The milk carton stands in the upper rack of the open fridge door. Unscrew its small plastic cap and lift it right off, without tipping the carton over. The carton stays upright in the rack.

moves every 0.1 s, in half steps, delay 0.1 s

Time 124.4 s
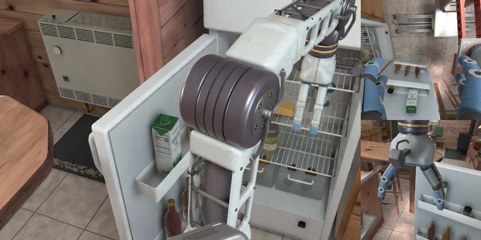C540 R566648427499600500461500408126t518426647i518574647m482574647r482426647e509584351

hold
R494500501500490500500t500504500i500496500m500496500r500504500
R486502503500476500500t500507500i500493500m500493500r500507500
R475504505500456500500t500510500i500490500m500490500r500510500
R464506508500438500500t500510500i500490500m500490500r500510500
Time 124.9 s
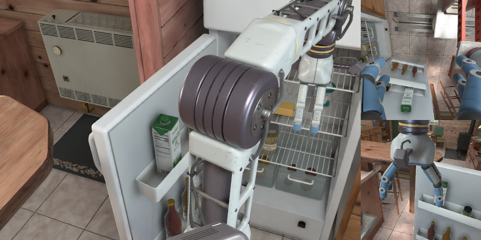C540 R565648427499600500472500404120t518432647i518568647m482568647r482432647e509584351

R453508510500420500500t500508500i500490500m500490500r500510500
R445510512499406502500t500506500i500490500m500490500r500510500
R435510512499394502500t500505500i500489500m500489500r500511500
R426512511499386502500t500506500i500489500m500489500r500511500
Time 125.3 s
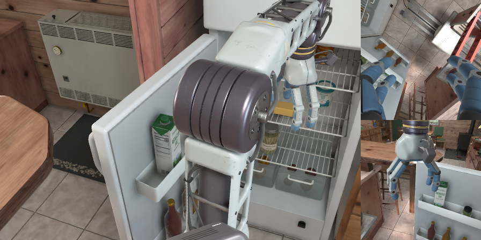C540 R554650429499600500532500405097t518442647i518555647m482555647r482445647e507583348

R418514509500382500500t500507500i500489500m500489500r500511500
R412516507499382502500t500508500i500489500m500489500r500511500
R405514503499380502500t500508500i500489500m500489500r500511500
R400516499499380502500t500508500i500489500m500489500r500511500
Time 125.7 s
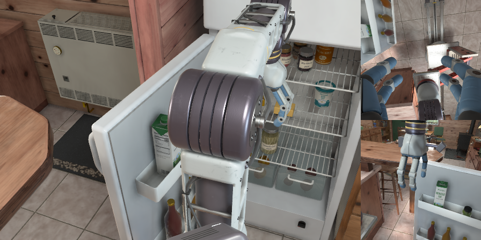C540 R534653431500600499596500472072t518452647i518540647m482540647r482460647e504583342

R397518493499380502500t500508500i500489500m500489500r500511500
R398520491499382502500t500508500i500488500m500488500r500512500
R398520488499382502500t500509500i500488500m500488500r500512500
R398522484497380501500t500510500i500488500m500488500r500512500
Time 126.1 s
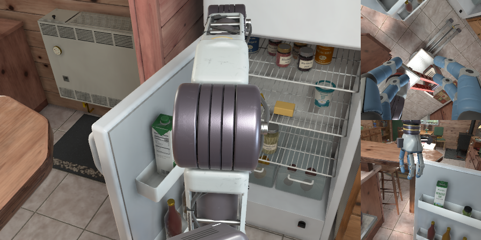C540 R512657430502600499584499554048t518463647i518527647m482527647r482473647e504584336

R400524481497380501500t500511500i500494500m500494500r500506500
R403524480499380502500t500511499i500494499m500494499r500506499
R408524476499380502500t500511499i500495499m500495499r500505499
R413526477500380500500t500511500
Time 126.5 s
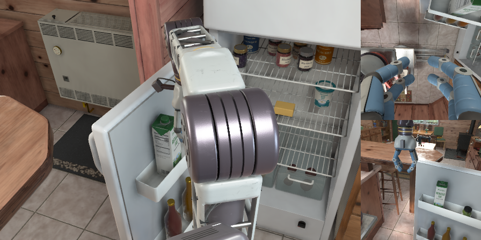C540 R492662425503600500512500599026t518477646i518518647m482518647r482482647e507584333

R420526476498382499500t500504499i500492498m500492498r500508498
R426528478498382499500t500515494i500475489m500475489r500525489
R432530480500380500500t500501501i500501501m500501501r500499501
R439530484500380500500t500505499i500495499m500495499r500505499
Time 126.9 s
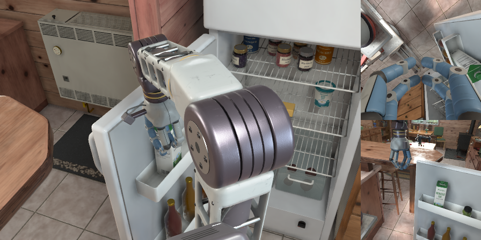C540 R478667421504600502441500581000t518488643i518503642m482506643r482494643e509584333

R447530487500384500500t500496503i500513505m500509504r500491504
R451532492500392500500m500507502r500493502
R454532494500404500500
R459534497500418500500i500503501
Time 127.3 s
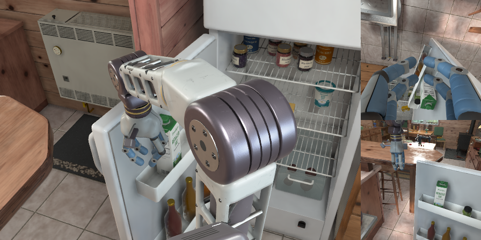C540 R465675419501600505400501505014t518485647i518515646m482515646r482485646e510584337

R465532499500434500500t500499500
R468534501499452502500
R473532501501472503500
R478530500502488501500
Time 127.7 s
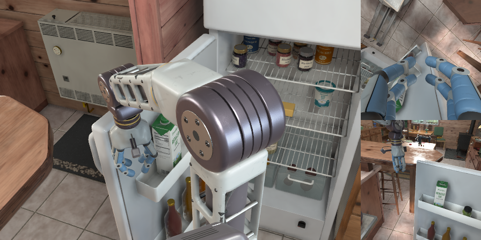C540 R459682419498600505405500469016t518484647i518516647m482516647r482484647e507583342

R486526500
R492522502
R497512501
hold
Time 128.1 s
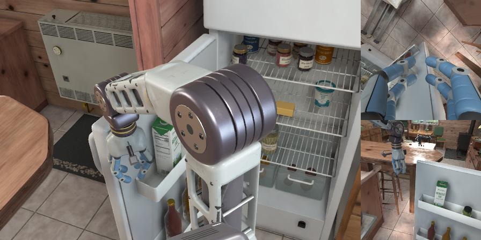C540 R457686419498600506405500467016t518484647i518516647m482516647r482484647e506583344

hold
R500500500
B500496500
B500487500
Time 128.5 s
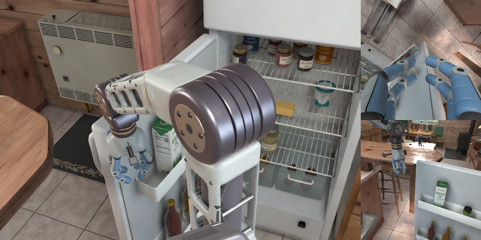C540 R457686419498600506405500468016t518484647i518516647m482516647r482484647e506583344

B500474500
B500460500
B500449501
B500441501
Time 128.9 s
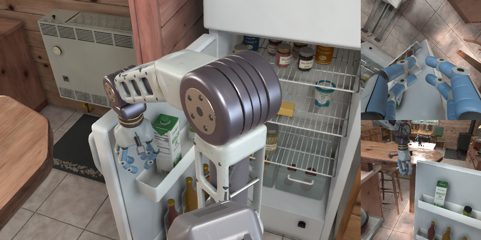C540 R462686433498600506405500468016t518484647i518516647m482516647r482484647e512583358

B499436501
B499434500
B500435500
B500439500
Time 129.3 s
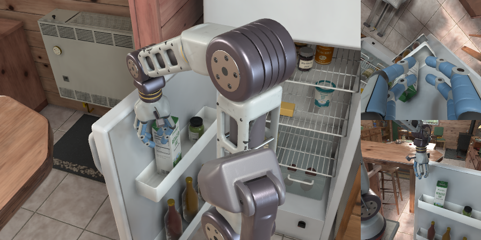C540 R473686458498600506405500467016t518484647i518516647m482516647r482484647e522583383

B500446501
B500456501
B499467500
B499480500
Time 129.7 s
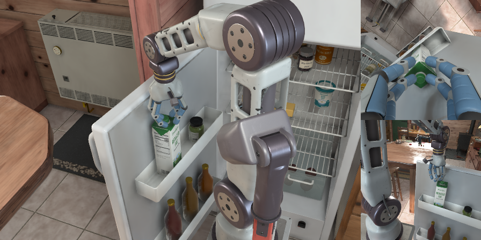C540 R481686475498600506406500467016t518484647i518516647m482516647r482484647e530583401

hold
hold
hold
hold
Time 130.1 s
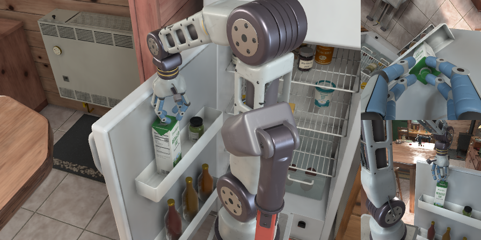C540 R481686477498600506406500467016t518484647i518516647m482516647r482484647e531583402

hold
R490506508
R483514515500502500500
R478520519500504500500
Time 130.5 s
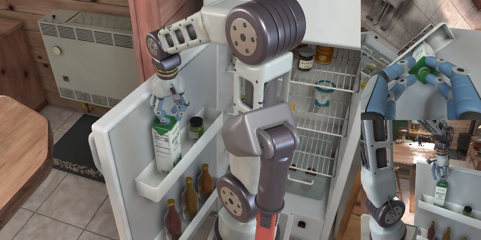C540 R479688478498600506405500468016t518484647i518516647m482516647r482484647e529583405

R483520515
R488522511
R494524506
R496522502
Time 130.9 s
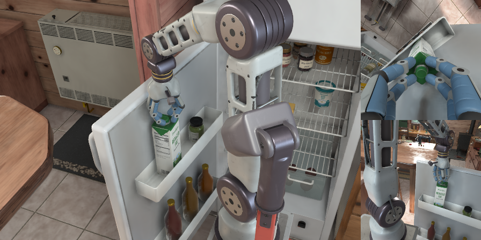C540 R477692481498600506405500469016t518484647i518516647m482516647r482484647e526584410

R500522500
R501524498
R502532497500496500500
R504534498498486499500
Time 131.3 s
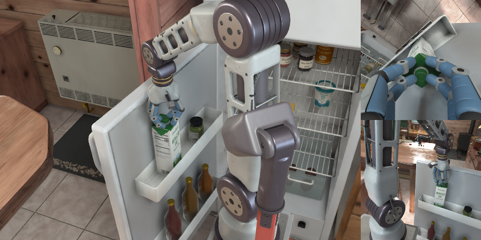C540 R477695481498600507405500468016t518484647i518516647m482517646r482484644e525584410

R507534497496472499500m500499501r500500503
R510534499494456498500m500499502r500500504
R511534502493440496500r500500505
R511534505493428496500
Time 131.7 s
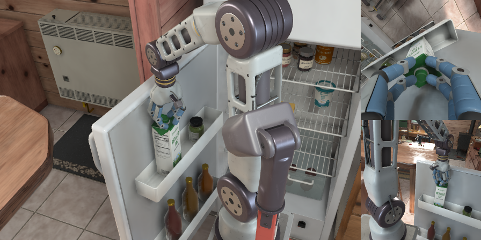C540 R478695482495600508418501443016t518484647i518516647m482517645r482484644e526584409

R513534506493422496500m500498503r500499506
R511532509493418496500
R510530511493414493500r500498506
R507528512493418493500m500497502
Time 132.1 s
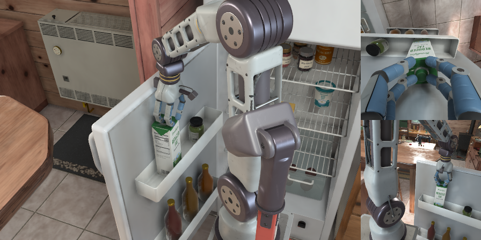C540 R480694484492600505462502407016t518484647i518516647m482518647r482486645e526584411

R505524510494426494500r500497505
R503518507494442494500m500496501r500496505
R501510503495458492500r500495504
R499502502497474493500m500496500
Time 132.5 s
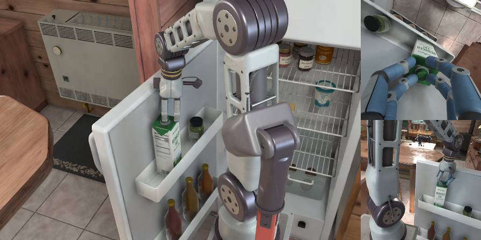C540 R480693486492600501504501400016t518484647i518516647m482517648r482486648e525584413

R498494499498492496500m500496499r500495503
R499492494498526496500r500495502
R498494489499558497500m500501499r500497500
R495496485500584500500m500502499r500502497
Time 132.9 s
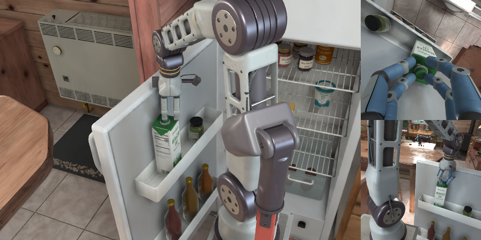C540 R480692485494600501488500401016t518484647i518516647m482513647r482481650e525584412

R494498484500598500500
R491500485500604500500
R487500487502604501500m500501500r500501499
R488500490502600501500
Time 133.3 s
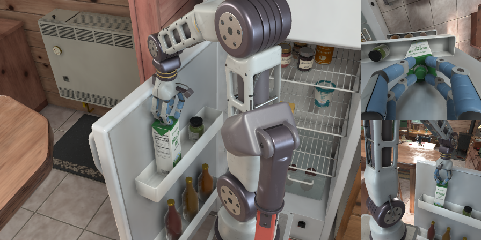C540 R478692482496600505426500433016t518484647i518516647m482515647r482484647e526584409

R488502492499588502500
R493502496499556502500
hold
hold
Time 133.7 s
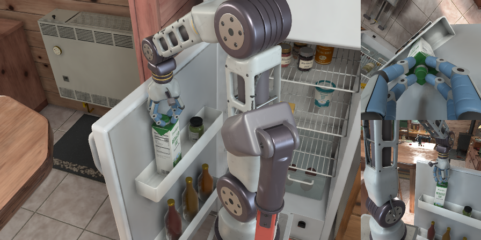C540 R477692481498600506405500470016t518484647i518516647m482516647r482485647e526584409

hold
R499508502500498500500
R499516502500496500500
R500520500500492500500
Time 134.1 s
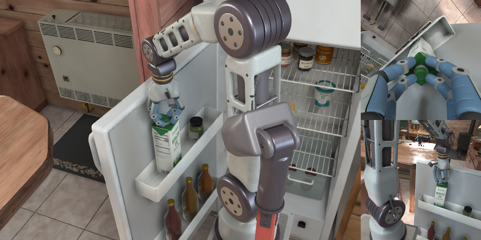C540 R477693481498600506405500469016t518484647i518516647m482516647r482485647e526584410

R503518499500484500500
R506518502498462499500
R509518504497438498500
R512518508497416498500
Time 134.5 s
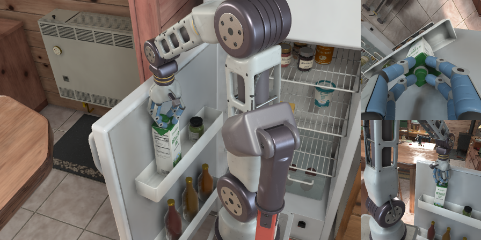C540 R478694482496600506416500445016t518484647i518516647m482516646r482484646e526584410

R512518510497402498500r500499502
R512518515497396498500
R509518515498398496500
R505514515498410496500m500500502
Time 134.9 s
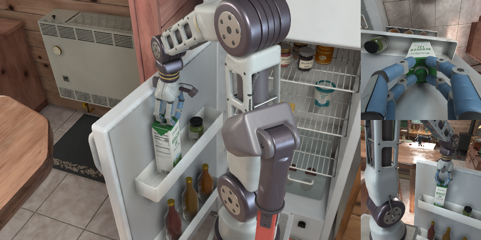C540 R480694485493600503472501404016t518484647i518516647m482516646r482485645e525584412

R501508513498428496500
R500500507498454496500
R499492502499482497500r500498502
R498490496499522497500
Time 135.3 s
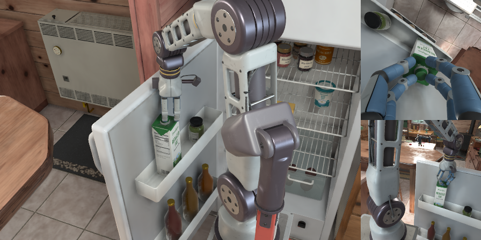C540 R480693486493600500506500400016t518484647i518516647m482516647r482484647e524584414

R498492492500556500500
R497496486500582500500m500500499r500501499
R496498483500596500500
R491500485500602500500m500500499
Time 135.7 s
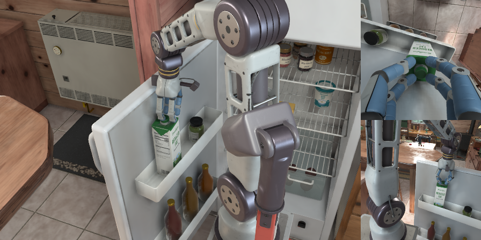C540 R479692484495600503455500411016t518484647i518516647m482516647r482484647e526584411

R487500487500602500500
R487502491500598500500
R488502492502586501500
R493502496502554501500
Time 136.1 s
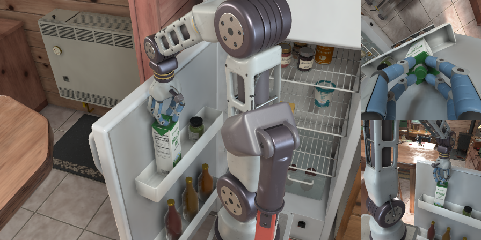C540 R477692482498600506409500459016t518484647i518516647m482516646r482484647e526584410

R497500498500522500500
hold
hold
R501506498
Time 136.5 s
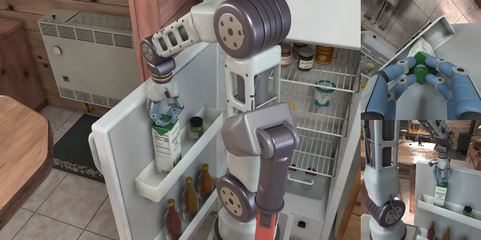C540 R477692481498600506405500468016t518484647i518516647m482516646r482484647e526584410

R501514498
R501518498500496500500
R503518499500486500500
R506518502498462499500
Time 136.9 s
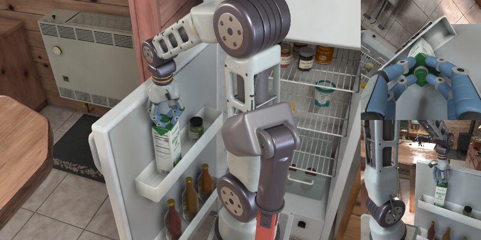C540 R477694481498600507406500465016t518484647i518516647m482516646r482484646e525584410

R511516505498436499500
R513516509497414498500
R514516511497402498500m500499501r500500502
R510516514497396498500m500499502
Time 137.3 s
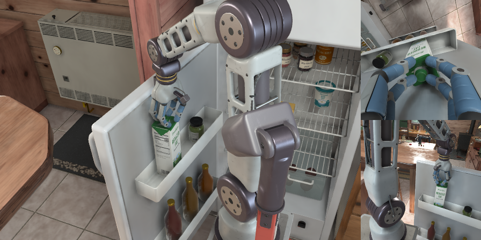C540 R479694483495600505439501421016t518484647i518516647m482517646r482484645e526584410

R509516515497396498500
R505512515498408496500
R502508511498426496500r500500502
R500500507498452496500
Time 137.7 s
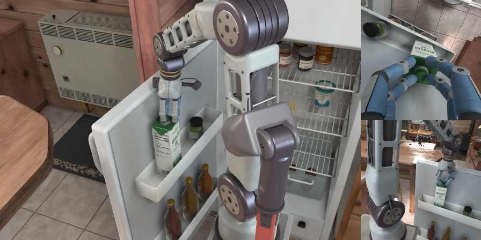C540 R480693485493600501493501400016t518484647i518516647m482516646r482484646e525584412

R499492502498476496500
R500492500
hold
Rm500500499r500500499
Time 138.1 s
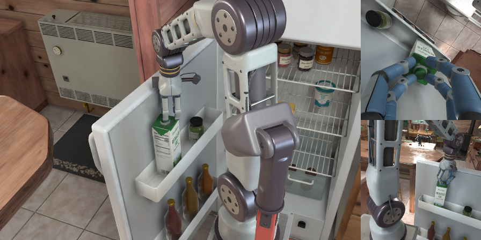C540 R480692486494600499509500400016t518484647i518516647m482516648r482484648e524584414

hold
R498500499500504500500t500499500i500501500m500501499r500499499
R497498498501526503500t500496500i500504500m500505500r500496500
R494498494501554506500t500492500i500508500m500508500r500492500
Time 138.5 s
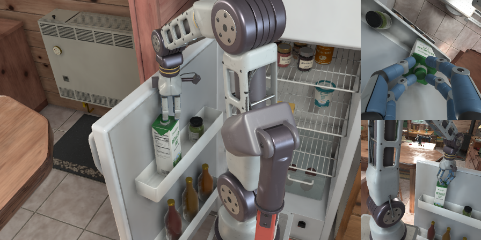C540 R480692486494600500502500400018t518483647i518517647m482517647r482483647e525584413

R495500490503582507500m500508500
R494502484503598507500i500505500m500505500
R494502484505604508500
R490504486506602509500r500499500
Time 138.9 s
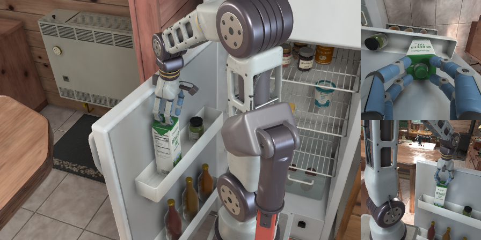C540 R479692484491599506449500414031t518476647i518523647m482524647r482477647e526584410

R489506488507594507500
R489510491506584506500
R492514495503560502500
R494516498502534501500
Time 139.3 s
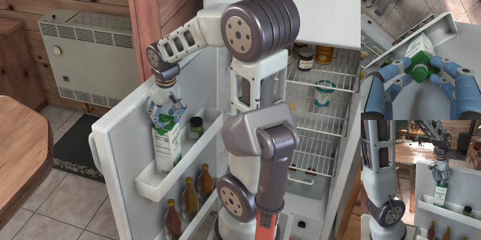C540 R477694482494599515408500462032t518476647i518524647m482524647r482476647e528583406

R497510501502514501500
R500504500
hold
hold
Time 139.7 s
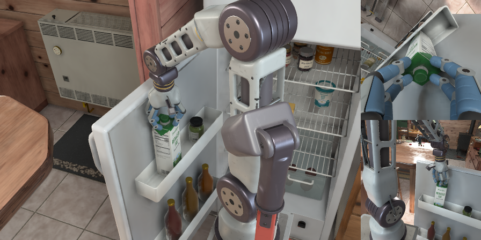C540 R476696482495598517404500471032t518476647i518524647m482524647r482476647e528583407

R501498498t500502500i500498500m500498500r500502500
Rt500505500i500495500m500495500r500505500
R501500498t500505500i500495500m500495500r500505500
R500502500500498500500t500505500i500495500m500495500r500505500
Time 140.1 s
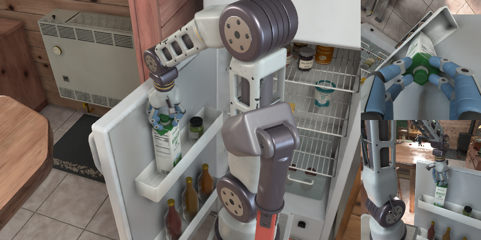C540 R476695481495599517404500471024t518480647i518520647m482520647r482479647e528583406

R502500501t500502499i500497499m500497499r500504499
R502500501500498500500t500505498i500492497m500491497r500510497
R502500501500492500500t500509496i500486494m500484494r500517493
R503500499500482500500t500510496i500484493m500481492r500520492
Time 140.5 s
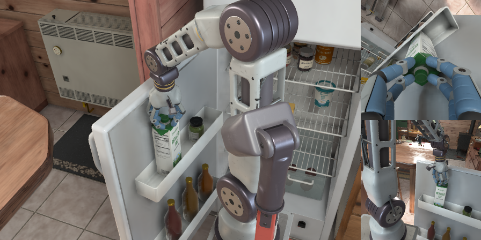C540 R477695481495598516405500468010t518486645i518512644m482519646r482481646e528583406

R508500503498456499500i500489495
R510500507498428499500i500495498
R512500510498412499500t500499500i500501501m500486495r500515494
R512500510500408500500t500492503i500511505m500496499r500504499
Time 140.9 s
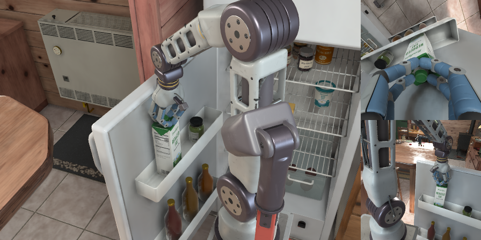C540 R478695483488599512428500430000t518491643i518505641m482519646r482481646e528583406

R508500513500404500500t500492503i500511504m500497499r500503499
R506500516500400500500t500497501i500505501m500492497r500508497
R504502517500406500500t500506498i500492497m500485495r500516494
R502500516500416500500t500509496i500487494m500481492r500520492
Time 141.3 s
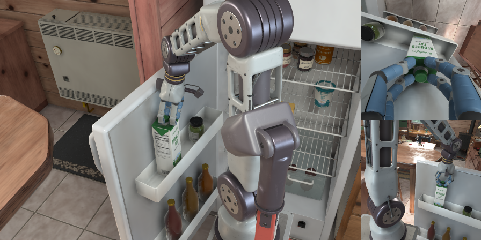C540 R480695485483598502488500401009t518486644i518511643m482519646r482481646e526584412

R501498510501442498500t500507497i500490496m500482493
R499494504501472498500m500482493
R500492500t500498501i500502501m500487495r500513495
R500490500t500492503i500512504m500498499r500503499
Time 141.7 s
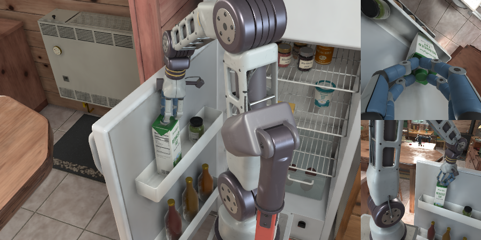C540 R480694486483599498515500401000t518491642i518504641m482516645r482484645e525584414

R500492500t500495503i500509504m500498500r500503500
Rt500501500i500501501m500492498r500508498
Rt500505499i500494499m500491498r500509498
Rt500505499i500493498m500489497r500510497
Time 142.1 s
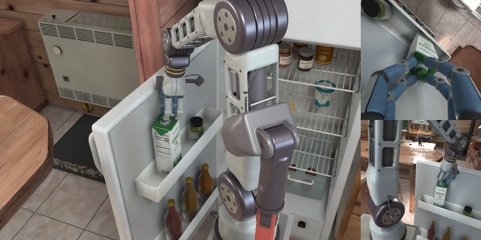C540 R480693486483599498515500401005t518488644i518510644m482515646r482485645e525584413

Rt500494502i500508503m500502501r500497501
R499498497500508500500t500489502i500514503m500507501r500493501
R501494496500520500500t500487502i500516503m500512501r500488501
R500494493500544500500m500509501r500491501
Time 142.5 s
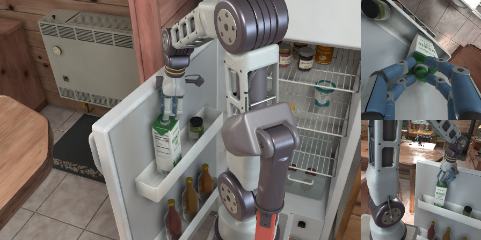C540 R480693486483599498511500401019t518482646i518517646m482518646r482481646e525584413

R499494487500570500500m500504500r500496500
R496496483500586500500
R494498484502594501500r500501500
R492502487502596501500
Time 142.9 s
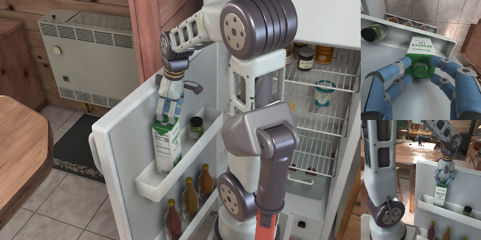C540 R479692484485599507461500408032t518476646i518524646m482525647r482475647e528583408

R489502488502596501500
R488506490499592502500
R488510492499576502500
R492512497500556500500
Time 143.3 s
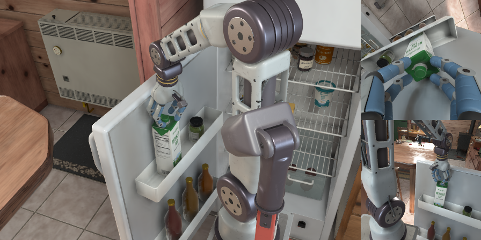C540 R477692482492599515413500451032t518476646i518524646m482525647r482476647e529583404

R494514498500536500500
R497512498500518500500
R500508500
R500502500500502500500
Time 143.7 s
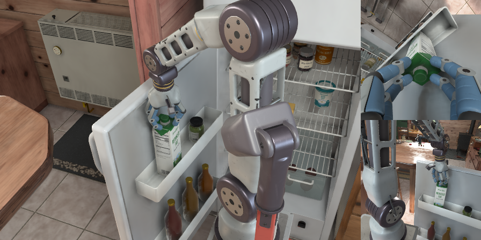C540 R476695481496599516404500472032t518476646i518524646m482525647r482476647e528583407

hold
hold
R502502501499498502500t500502500i500498500m500497500r500503500
R503504499499496502500t500505500i500495500m500495500r500506500
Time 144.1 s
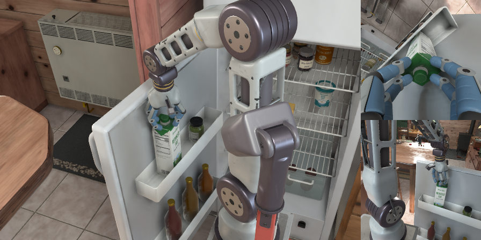C540 R476695481496599516404500472032t518476646i518524646m482524647r482476647e528583407

R503504499498496499500m500495500
R501502498498496499500t500505500i500495500m500495500r500505500
R500500500498496499500t500501500i500498500m500497499r500504499
R500500500500494500500t500503498i500494498m500492497r500509497
